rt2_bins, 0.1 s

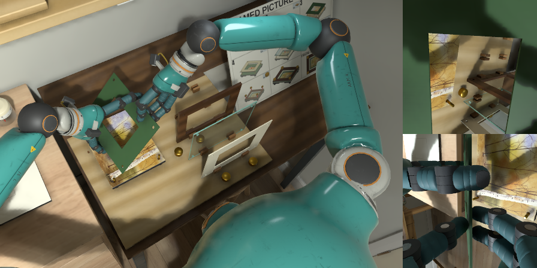R 464 33 1007, -6 67 -74, 8 -74 -67, 2, tips 0 -10 145, 12 9 147, -12 8 146. L 508 82 952, 7 -69 -72, 10 -72 69, 126, tips 0 90 136, 12 -88 139, -12 -87 138. Base. Camera 63 218 1728, 36 -34 -87, -54 -83 10

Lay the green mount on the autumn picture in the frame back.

0 128 127 129 128 128 128 236 128 128 128 128 130 128 128 129 128 128 128 128 128 128 128 0 128 128 128 128 128 128 128 128 128 128 128 128
